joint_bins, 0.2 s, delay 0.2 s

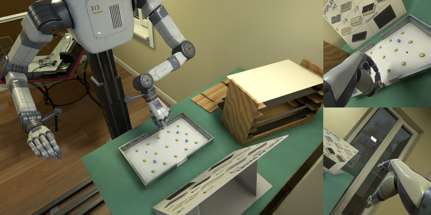R joints -42 34 20 111 10 19 28, 418 -420 172, 82 7 -57, 57 5 82, 96, tips 15 -12 123, 21 106 124, 4 106 125, -13 107 122, -28 104 102. L joints 39 18 -79 102 5 -88 82, 465 -8 59, 0 0 -100, -100 -8 0, 2, tips 17 -34 106, 19 -56 108, 6 -45 63, -10 -43 56, -22 -42 51. Torso joints 880. Base. Camera 993 -363 763, -60 43 -68, 62 79 -5

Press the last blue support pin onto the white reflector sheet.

128 128 128 129 128 128 128 255 128 128 128 128 128 128 128 128 128 128 128 128 128 128 128 132 114 127 107 130 139 124 1 128 128 128 128 129 127 128 128 128 128 128 128 128 128 128 128 128 128 128
